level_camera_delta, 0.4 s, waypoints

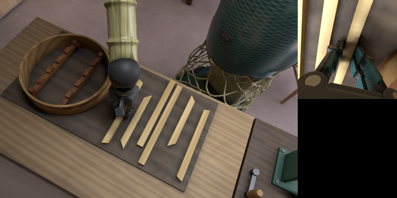R -16 736 345, 0 100 0, -91 0 42, 30. Camera 768, 9 88 47, 100 -10 0

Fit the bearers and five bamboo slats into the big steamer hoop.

R500500500499501500470
